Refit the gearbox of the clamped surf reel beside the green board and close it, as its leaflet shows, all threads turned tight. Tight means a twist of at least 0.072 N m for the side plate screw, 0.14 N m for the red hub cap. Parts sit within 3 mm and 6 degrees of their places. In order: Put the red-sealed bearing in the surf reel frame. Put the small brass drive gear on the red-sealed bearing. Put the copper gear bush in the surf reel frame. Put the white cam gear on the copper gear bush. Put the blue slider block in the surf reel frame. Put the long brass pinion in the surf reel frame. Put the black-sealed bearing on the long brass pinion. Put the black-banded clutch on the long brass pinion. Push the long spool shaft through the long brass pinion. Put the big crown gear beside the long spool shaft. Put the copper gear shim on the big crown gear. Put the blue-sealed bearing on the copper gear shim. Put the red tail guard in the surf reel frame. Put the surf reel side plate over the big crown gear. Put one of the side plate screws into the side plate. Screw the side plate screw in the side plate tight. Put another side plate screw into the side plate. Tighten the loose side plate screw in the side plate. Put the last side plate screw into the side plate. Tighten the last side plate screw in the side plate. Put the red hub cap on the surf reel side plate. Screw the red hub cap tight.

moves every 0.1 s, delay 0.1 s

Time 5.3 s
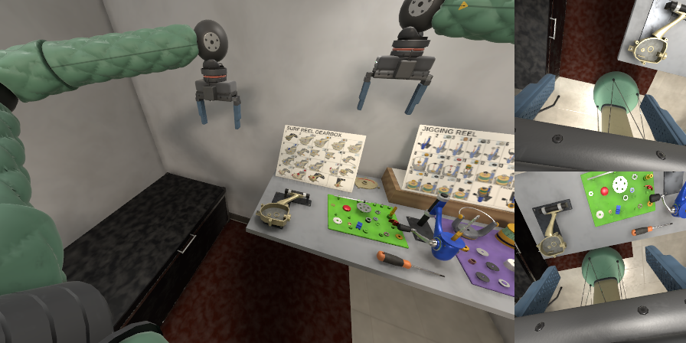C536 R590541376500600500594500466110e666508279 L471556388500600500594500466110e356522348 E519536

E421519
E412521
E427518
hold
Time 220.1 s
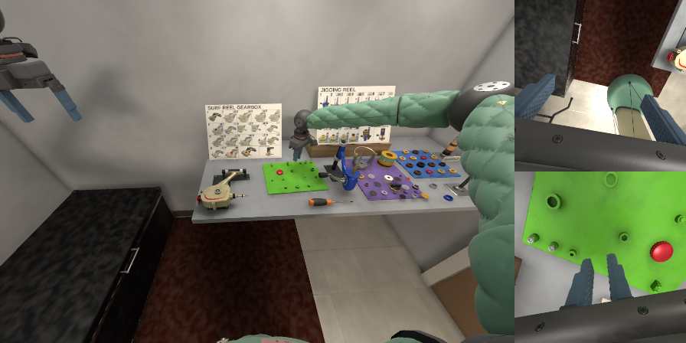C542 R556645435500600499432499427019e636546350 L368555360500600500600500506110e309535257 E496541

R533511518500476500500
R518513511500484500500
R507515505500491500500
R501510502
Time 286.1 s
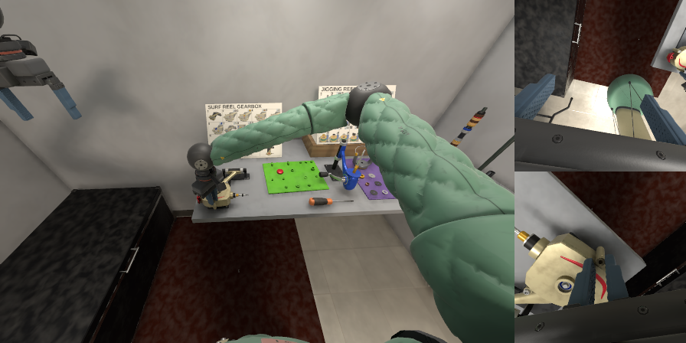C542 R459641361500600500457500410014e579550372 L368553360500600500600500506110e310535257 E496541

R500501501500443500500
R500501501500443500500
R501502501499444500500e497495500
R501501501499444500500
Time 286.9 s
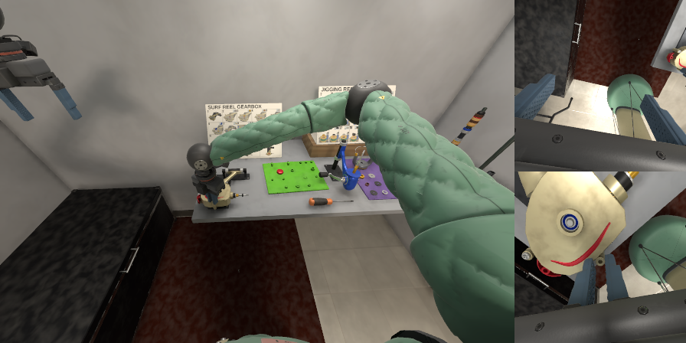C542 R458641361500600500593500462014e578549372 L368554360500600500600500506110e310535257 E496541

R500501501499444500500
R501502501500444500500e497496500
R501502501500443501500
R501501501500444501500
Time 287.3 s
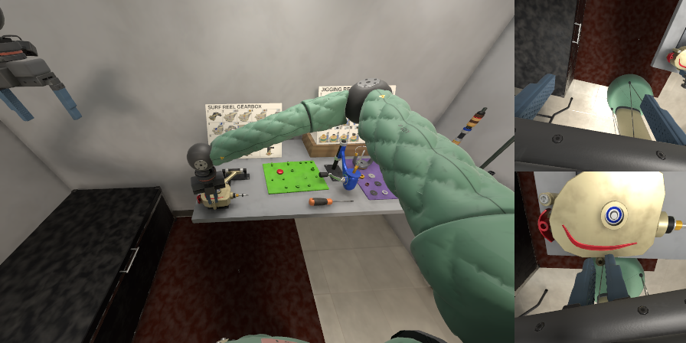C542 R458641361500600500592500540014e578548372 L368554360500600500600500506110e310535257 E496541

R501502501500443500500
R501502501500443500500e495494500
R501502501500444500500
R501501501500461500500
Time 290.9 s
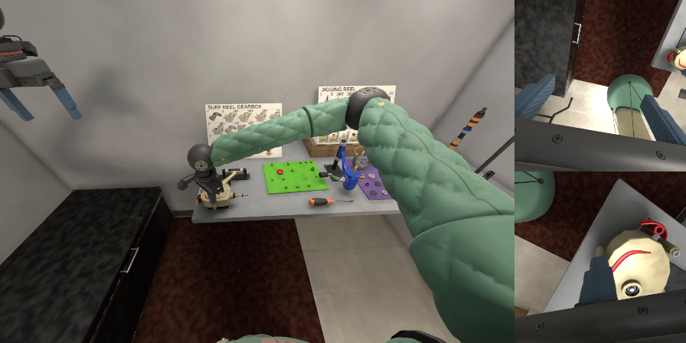C542 R458641361500600500434500575000e579553373 L368553360500600500600500506110e309534257 E496541

R501501501500495500500
R501502501500459500500e497495501
R500502501499445500500
R500501501500444500500
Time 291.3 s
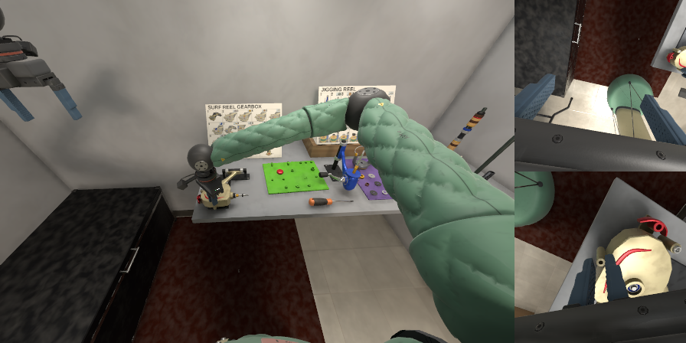C542 R458642361500600500423500564014e579555372 L368555360500600500600500506110e310536257 E496541

R501504500500443500500
R501501501500442500500e497493500
R501501501500443500500
R501501501500443500500
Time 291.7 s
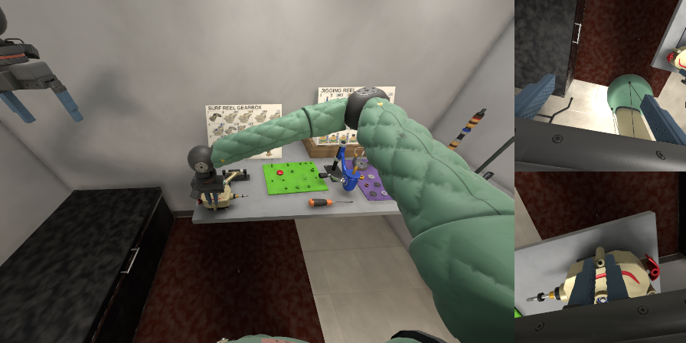C542 R458642361500600500401500489014e579553373 L368555360500600500600500506110e309535257 E496541

R501500501499443500500
R501501501499443500500e497495500
R501502501500444501500
R500502501500443501500
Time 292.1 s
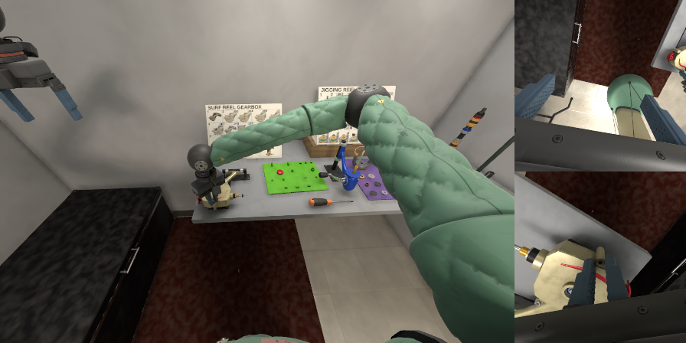C542 R458642361500600500440500420014e578552373 L368554360500600500600500506110e309535257 E496541

R501501501500444500500e497495500
R501501501500443500500
R501501501500443500500
R500502501500444500500e496496500
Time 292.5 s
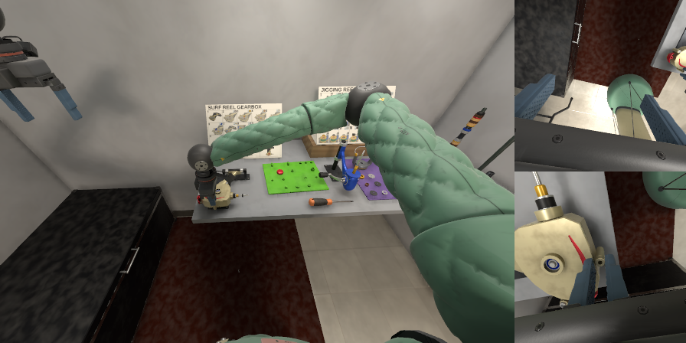C542 R459642361500600500516500401014e578550373 L368554360500600500600500506110e310535257 E496541

R500501501500443500500
R501501501500443500500
R501501501500444500500e497495500
R501502501499444500500
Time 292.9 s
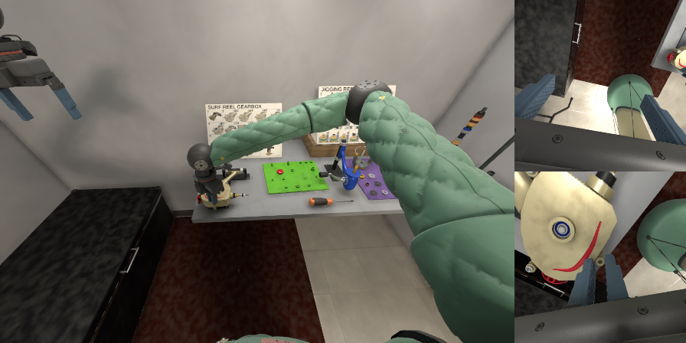C542 R458641361500600500583500444014e578549372 L368554360500600500600500506110e310535257 E496541

R501502501499443500500
R501502501500443500500e497497500
R501501501500443500500
R501501501500444500500
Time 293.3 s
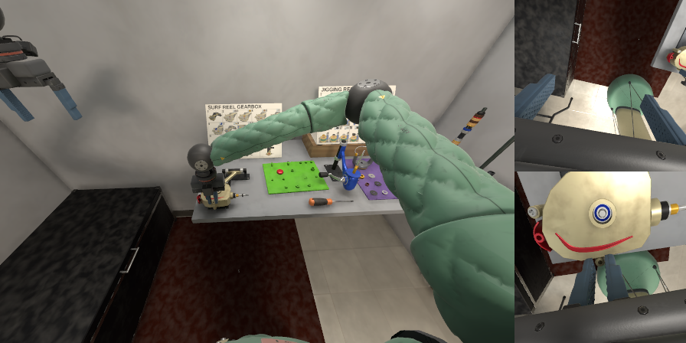C542 R458641361500600500598500521014e578549372 L368554360500600500600500506110e309535257 E496541

R501502501500443500500e497496500
R501502501500443500500
R500501501500444500500
R501502501500446500500
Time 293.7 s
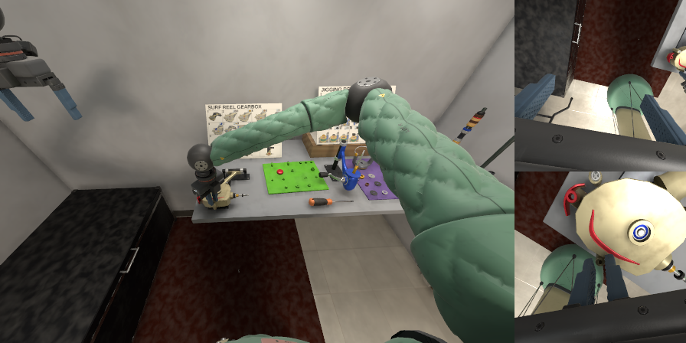C542 R458641361500600500553500585014e577548372 L368554360500600500600500506110e310535257 E496541

R501501501500461500500
R501502501500483500500
hold
hold
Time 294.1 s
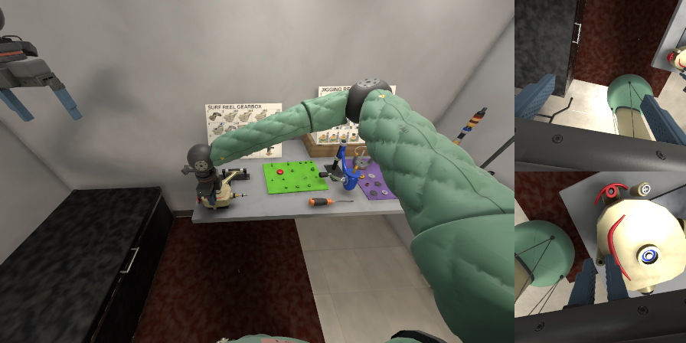C542 R458641361500600500510500599014e578548372 L368554360500600500600500506110e309535257 E496541

R501501501499522500486e496495500
R501501501499545500500
R501501501500556500500
R501502501500557500500
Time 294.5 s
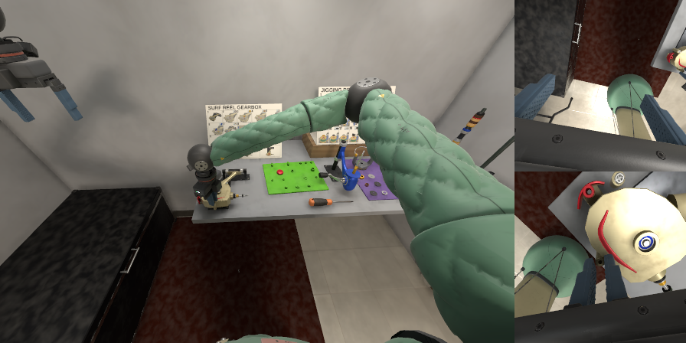C542 R458642361500600500548500588002e577548372 L368554360500600500600500506110e309535257 E496541

R501501501500557500500
R501501501500557500500e497498500
R500502501500556500500
R500501501500556500500
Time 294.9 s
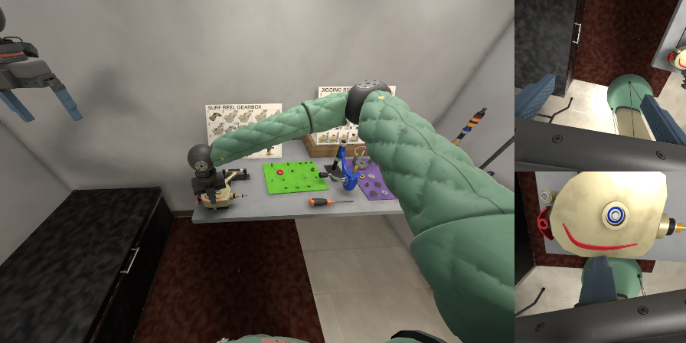C542 R458642361500600500597500525000e578549372 L368554360500600500600500506110e309535257 E496541

R501502501500556500500
R501501501500556500500e498497500
R501502501500557500500
R500501501500557500500
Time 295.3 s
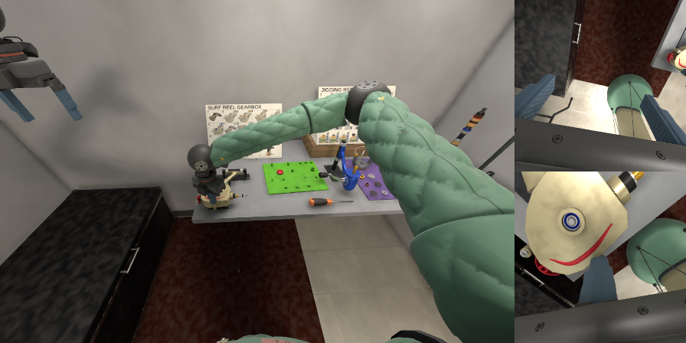C542 R458642361500600500585500448000e578550372 L368554360500600500600500506110e309535257 E496541

R501502501500558500500
R501501501500557500500
R501501501500556500500e498499500
R501501501500556500500
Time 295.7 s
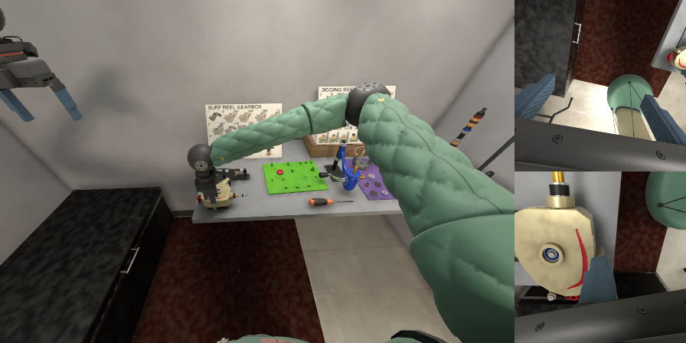C542 R458642361500600500521499402000e578551373 L368554360500600500600500506110e309535257 E496541

R500501501500557500500
R501502501500556500500
R501502501500557500500e497499500
R501502501500557500500
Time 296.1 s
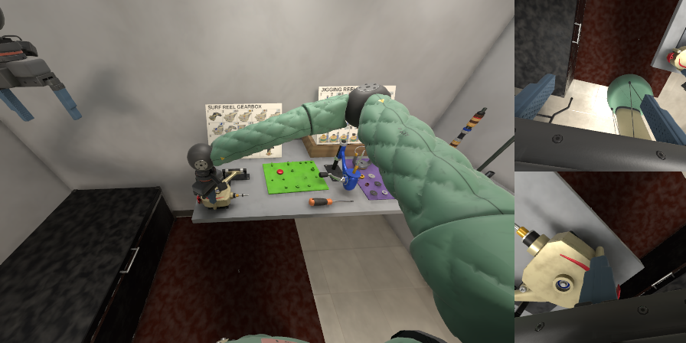C542 R458641361500600500444500417000e579551373 L368554360500600500600500506110e310535257 E496541

R500501501500557500500
R501501501500558500500
R501501501500557500500e497500500
R501502501500556500500
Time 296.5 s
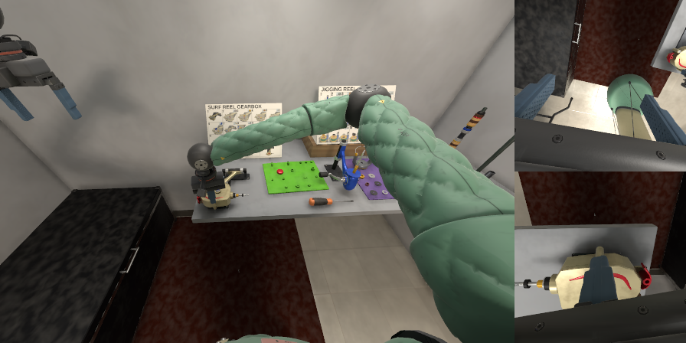C542 R458641361500600500401500485000e579552373 L368554360500600500600500506110e310535257 E496541

R501502501500556500500
R501502501500557500500
R501502501500557500500e498500501
R501501501500557500500 Le499500497
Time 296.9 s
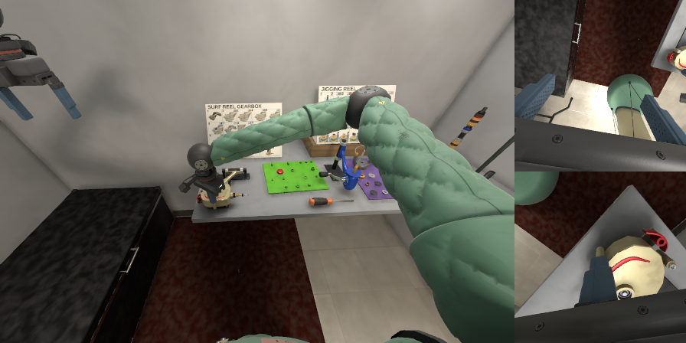C542 R458641361500600500421500561000e579553372 L368553360500600500600500506110e310535257 E496541

R501501501500536500514
R501504500499494500500e498501500
R500500501500459500500e496492500
R500501501500445500500
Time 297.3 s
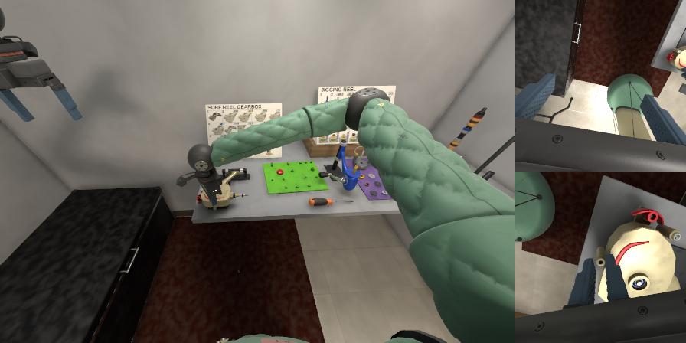C542 R458641361500600500438500578014e579554372 L368554360500600500600500506110e309535257 E496541

R501501501500442500500
R501501501500442500500e497494500
R501502501500442500500
R501501501500444500500
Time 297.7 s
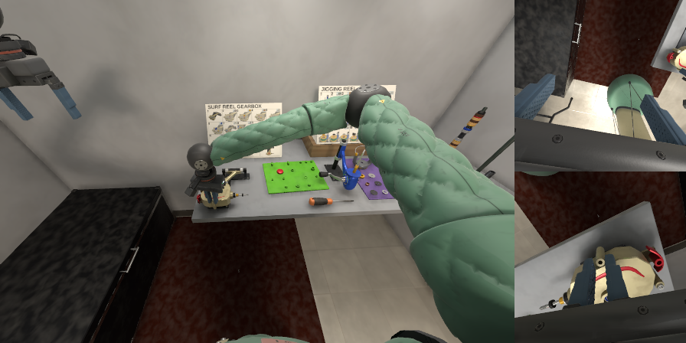C542 R458641361500600500400500508014e579552372 L368553360500600500600500506110e309535257 E496541

R501502501499444500500e497495500
R501501501499444500500
R500501501500443500500
R500501501500442501500
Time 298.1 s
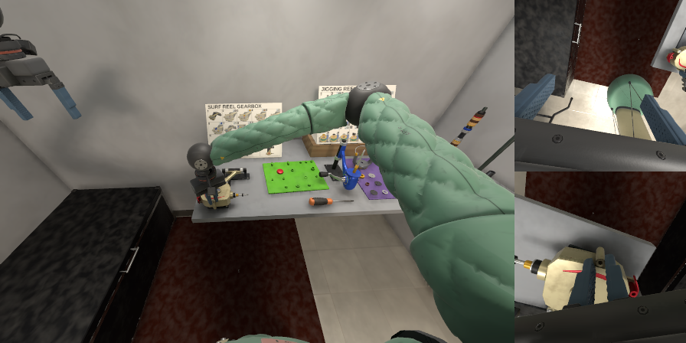C542 R458641361500600500425500434014e578550372 L368553360500600500600500506110e310535257 E496541

R501502501500443501500e497496500
R501502501500444500500
R501501501500443500500
R501502501500444500500
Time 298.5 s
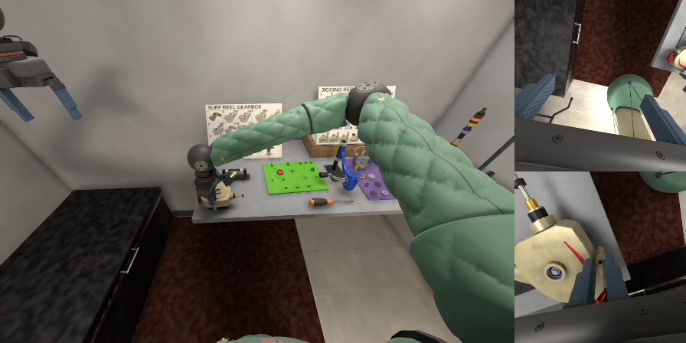C542 R458642361500600500497500400014e578550373 L368554360500600500600500506110e309535257 E496541

R501501501500443500500e497495500
R501501501500443500500
R500501501499442500500
R501502501499443500500e497496500
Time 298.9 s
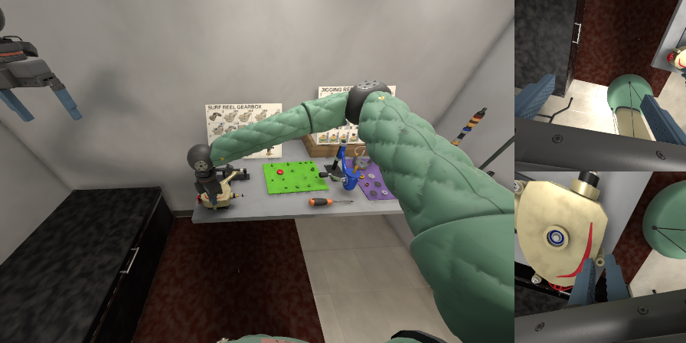C542 R458641361500600500570500429014e578549373 L368554360500600500600500506110e309535257 E496541

R501502501500443500500
R501501501500444501500
R501501501500443500500
R501501501500444500500e496495500
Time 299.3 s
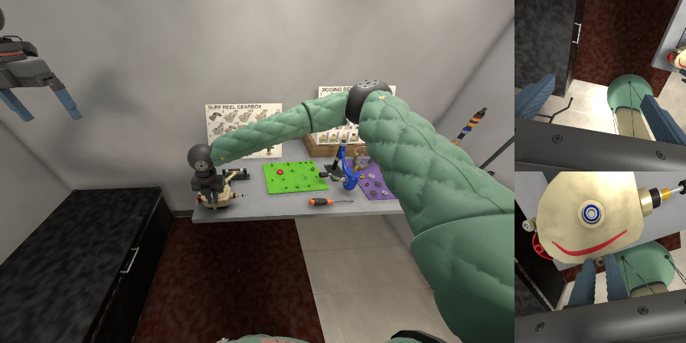C542 R458641361500600500600500502014e578549372 L368554360500600500600500506110e310535257 E496541

R500502501500444500500
R501502501500444500500
R501502501500444500500
R501501501500442500500e497496500
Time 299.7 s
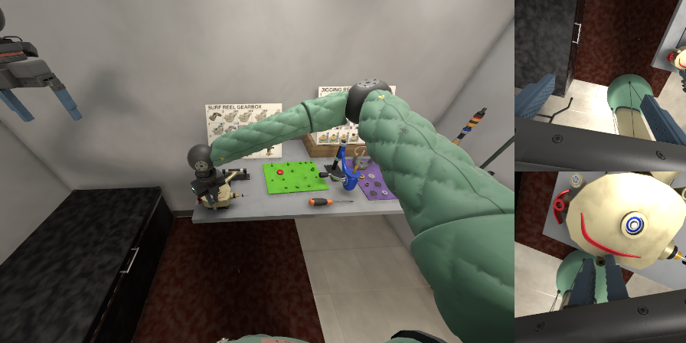C542 R458642361500600500568500573014e578548372 L368554360500600500600500506110e309535257 E496541

R501501501500444500500
R501501501500462500500
R501502501500483500500
hold
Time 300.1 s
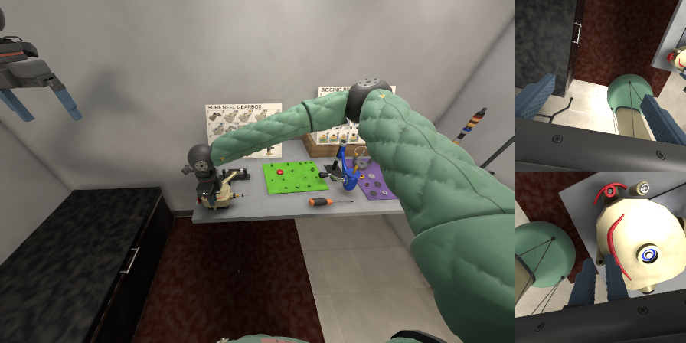C542 R458642361500600500510500600014e578548372 L368554360500600500600500506110e309535257 E496541

hold
R500501501499523500486
R500501501499545500500e496497500
R501502501500556500500
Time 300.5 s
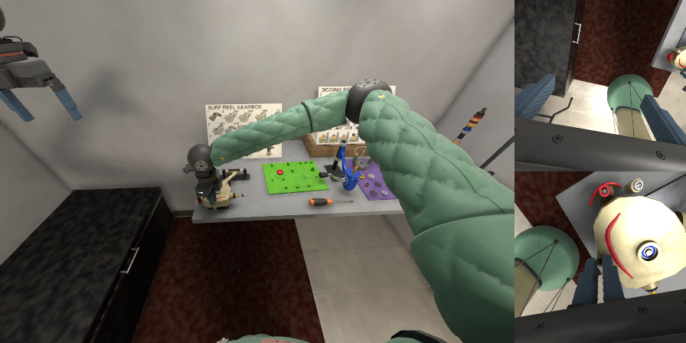C542 R458642361500600500530500595000e578548372 L368554360500600500600500506110e309535257 E496541

R501501501500556500500
R501501501500558500500
R501501502500556500500
R501502501500557500500e497498500
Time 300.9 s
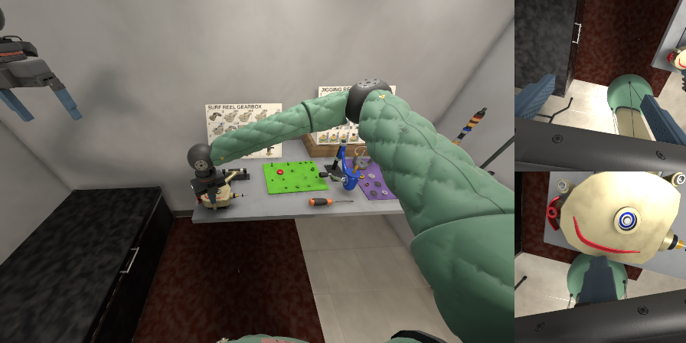C542 R458641361500600500589500545000e578548372 L368554360500600500600500506110e309535257 E496541

R501502501500557500500
R501501501500557500500
R501502501500556500500
R501502501500558500500e498500500
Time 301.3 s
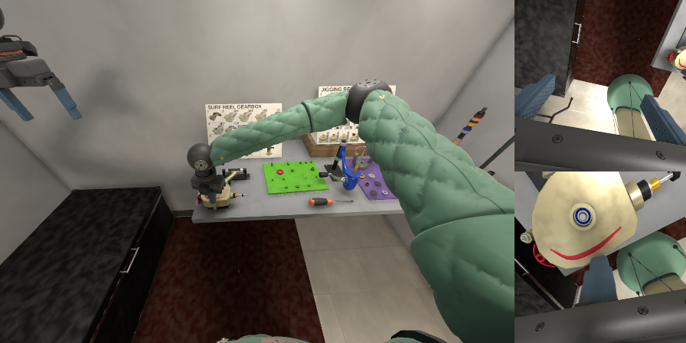C542 R458641361500600500594500467000e578549372 L368554360500600500600500506110e310535257 E496541

R500502501500557500500
R500501501500556501500
R501501501500556501500e498498500
R501501501500557500500
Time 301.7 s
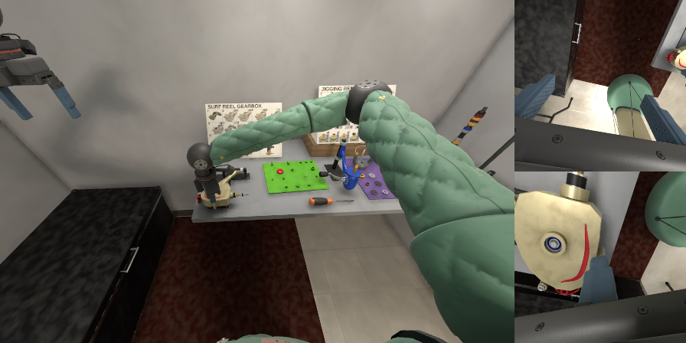C542 R458641361500600500540500409000e578549372 L368553360500600500600500506110e310535257 E496541

R501501501500556500500
R501503500500556500500
R501501501500557500500
R500501501500558500500e497499500
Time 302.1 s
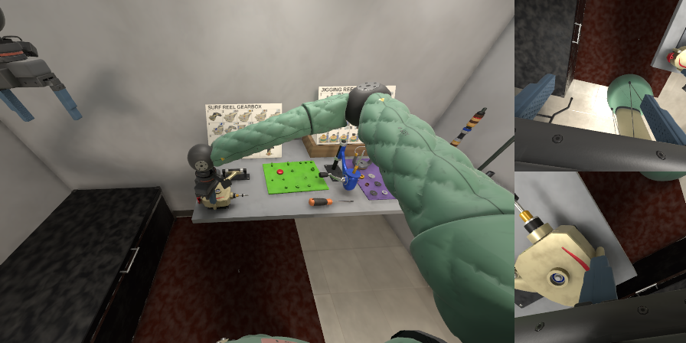C542 R458641361500600500462500407000e578550372 L368554360500600500600500506110e309535257 E496541

R501501501500557500500 Le499501496
R501501501500556500500
R501501501500557500500
R501503501500557500500
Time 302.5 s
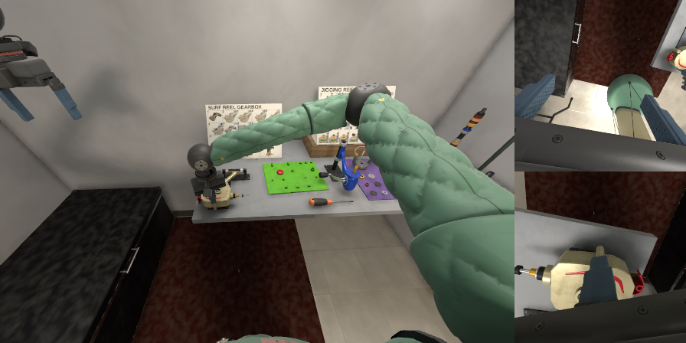C542 R458641361500600500407500464000e578551373 L368554360500600500600500506110e310535257 E496541

R500501501500557500500
R501501501500557500500e498501500
R501502501500557500500
R501502501500557500500
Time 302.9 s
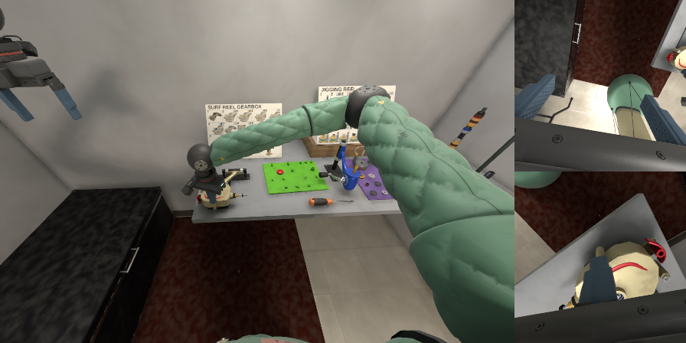C542 R458641361500600500410500543000e579552373 L368554360500600500600500506110e309534257 E496541

R501501501500556500500e499501501
R501502501500536500514 Le498499494
R500501501500493501500e497497500
R501504500499459500500
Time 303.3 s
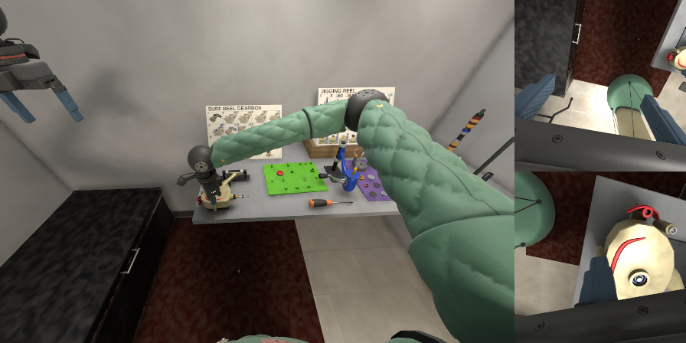C542 R458642361500600500451500587000e579554373 L368555360500600500600500506110e309534257 E496541

R501500501500444500500
R501502501500442500500e496494500
R501501501500441501500
R500501501500443500500
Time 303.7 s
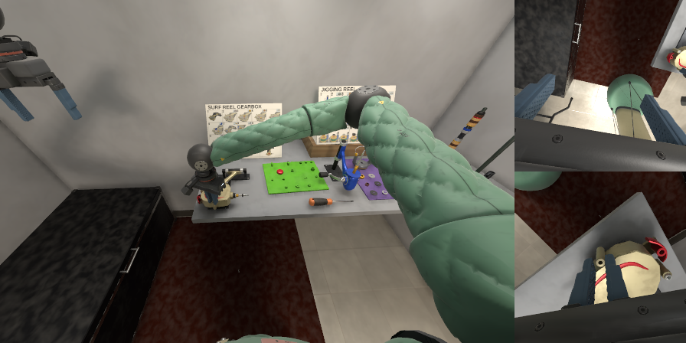C542 R458641361500600500404500527014e579552372 L368554360500600500600500506110e309534257 E496541

R501501501500444500500e497495500
R501502501500443500500
R501502501500443500500
R501501501500441500500e497494500
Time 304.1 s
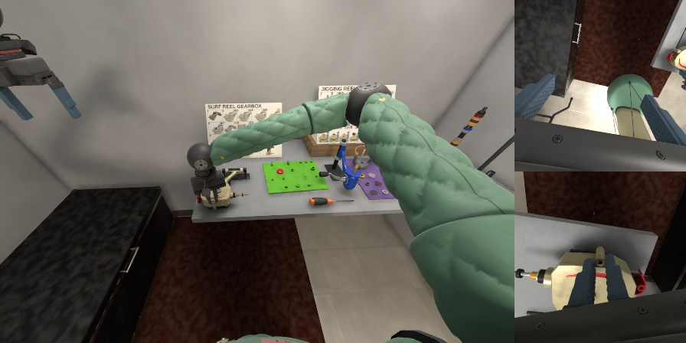C542 R458641361500600500414500449014e579551372 L368553360500600500600500506110e310534257 E496541

R501501501499443500500
R500501501499443500500
R500502501500442500500e497497501
R501501501500443501500 Le499500497
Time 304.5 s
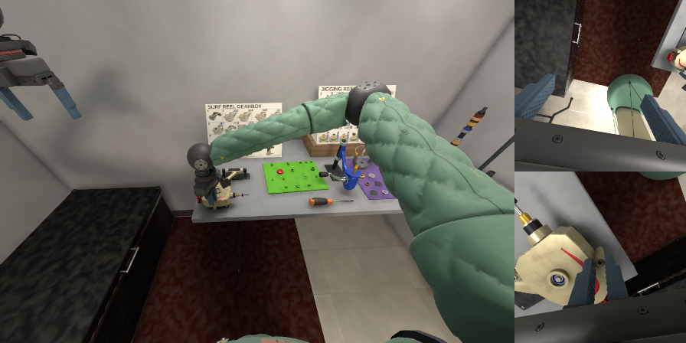C542 R458641361500600500479500402014e578550373 L368553360500600500600500506110e310535257 E496541

R501501501500442501500e499494500
R501504501500442500500
R500500501500443500500
R501503501499444500500
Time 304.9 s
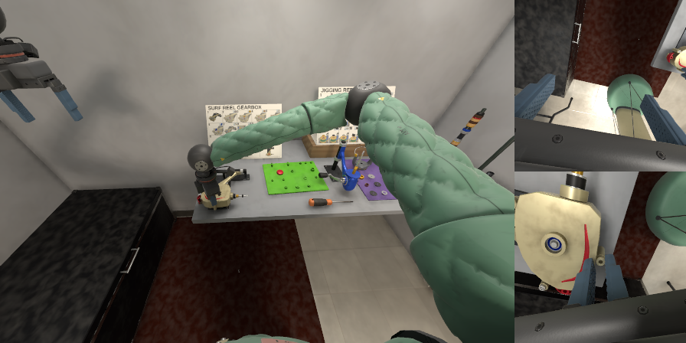C542 R458642361500600500557500418014e578550373 L368555360500600500600500506110e309535257 E496541

R501502501500443500500e498496500
R501501501500443500500
R501501501500441500500
R501501501500444500500e498496500
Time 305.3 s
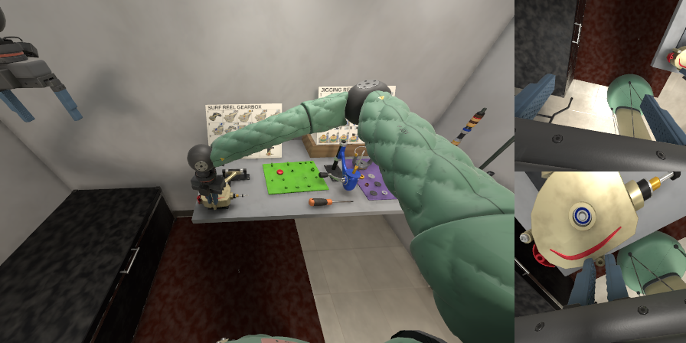C542 R458642361500600500599500487014e578549372 L368554360500600500600500506110e309535257 E496541

R501502501500444500500
R500501501500443500500
R501501501499443500500e497497500
R501501501500442500500
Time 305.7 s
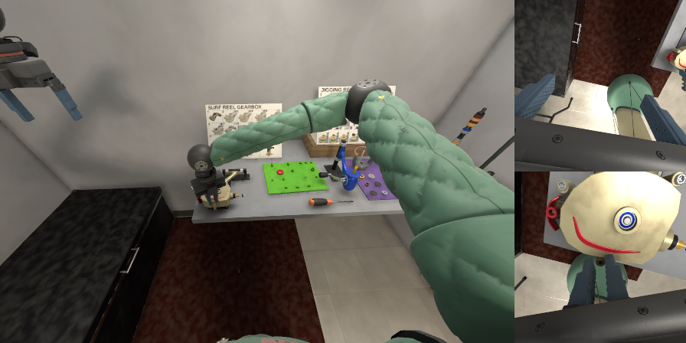C542 R458642361500600500578500563014e578549372 L368554360500600500600500506110e309535257 E496541

R501502501500448500500
R501502501500468500500
hold
hold
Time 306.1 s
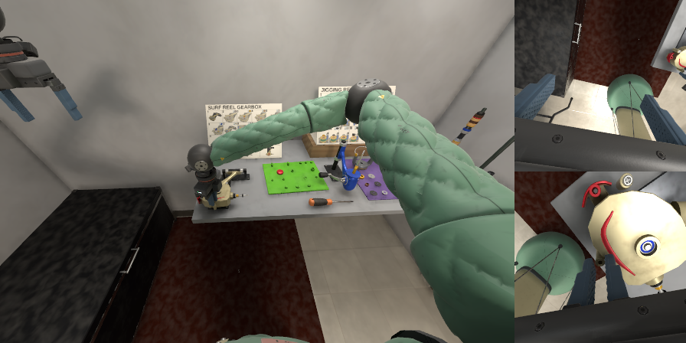C542 R458642361500600500530500595014e578548372 L368554360500600500600500506110e309535257 E496541

R500501501500500500486
hold
hold
R501502501
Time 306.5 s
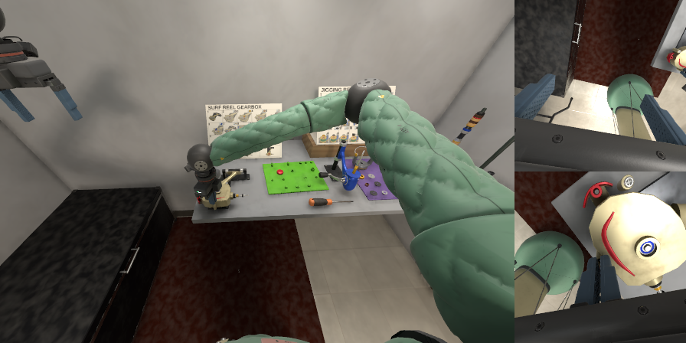C542 R458642361500600500530500596000e577548372 L368554360500600500600500506110e309535257 E496541

hold
R501502501500514500500
R501502501500536500500e497496500
R501502501500551500500
R501501501500555500500
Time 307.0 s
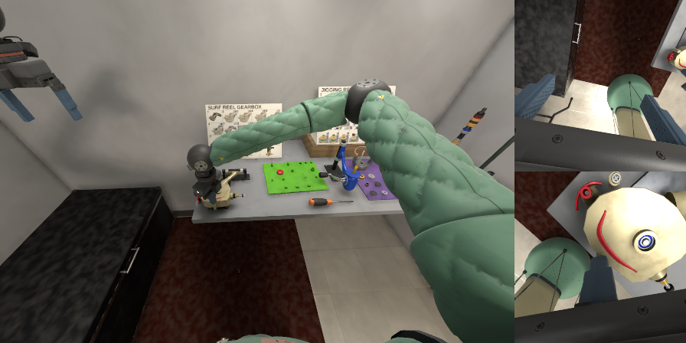C542 R458642361500600500551500586000e577548372 L368554360500600500600500506110e309535257 E496541

R501501501500555501500
R501502501500556501500e499500500
R501502500499557500500
R500501501499557500500
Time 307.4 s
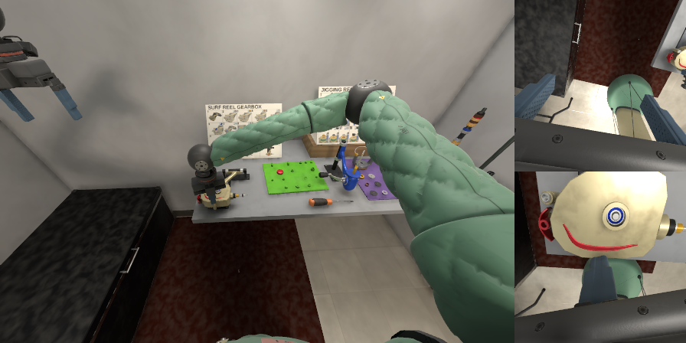C542 R458642361500600500597500524000e578549372 L368554360500600500600500506110e309535257 E496541

R501502501500556500500e497499500
R501502501500557500500
R501501501500555500500
R501502501500555500500
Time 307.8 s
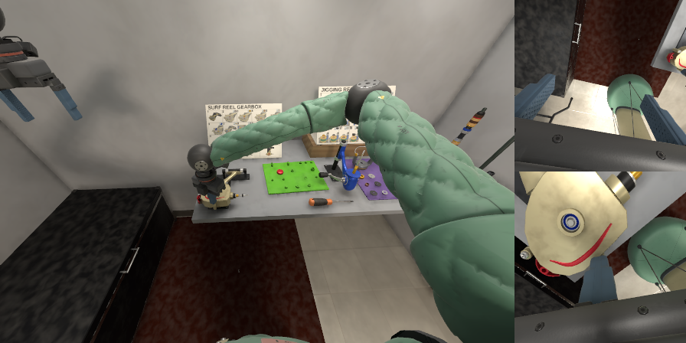C542 R458642361500600500584500446000e578549372 L368554360500600500600500506110e309535257 E496541

R501502501500557500500e497500500
R500502501500557500500
R500501501500557500500
R501501501500556500500
